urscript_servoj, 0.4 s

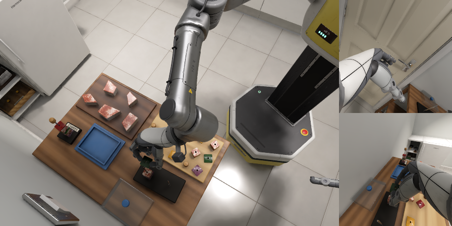R joints 91 30 -80 56 -128 77 -54, 855 -88 154, 46 22 -86, 42 -91 -1, 13, tips 16 29 122, 18 70 124, 7 47 73, -11 45 65. L joints 18 17 -4 144 -3 -91 98, 582 282 240, 78 -51 -37, -54 -84 2, 104, tips 9 10 133, 25 -112 135, 7 -113 135, -11 -113 131. Torso joints 705. Camera 862 91 834, -22 -35 -91, -79 61 -5
servoj([1.5929, 0.5190, -1.3964, 0.9788, -2.2341, 1.3489, -0.9356]) # right
rq_move(223) # right
set_thumb([0.016, 0.029, 0.122]) # right
set_index([0.018, 0.070, 0.124]) # right
set_middle([0.007, 0.047, 0.073]) # right
set_ring([-0.011, 0.045, 0.065]) # right
servoj([0.3158, 0.3035, -0.0708, 2.5219, -0.0564, -1.5904, 1.7139]) # left
rq_move(0) # left
set_thumb([0.009, 0.010, 0.133]) # left
set_index([0.025, -0.112, 0.135]) # left
set_middle([0.007, -0.113, 0.135]) # left
set_ring([-0.011, -0.113, 0.131]) # left
set_torso([0.705])

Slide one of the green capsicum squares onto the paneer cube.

servoj([1.5978, 0.4705, -1.3897, 0.8650, -2.2410, 1.3141, -0.9800]) # right
rq_move(255) # right
set_thumb([0.016, 0.034, 0.121]) # right
set_index([0.019, 0.065, 0.122]) # right
set_middle([0.007, 0.048, 0.072]) # right
set_ring([-0.011, 0.045, 0.064]) # right
servoj([0.3153, 0.3036, -0.0702, 2.5232, -0.0547, -1.5900, 1.7136]) # left
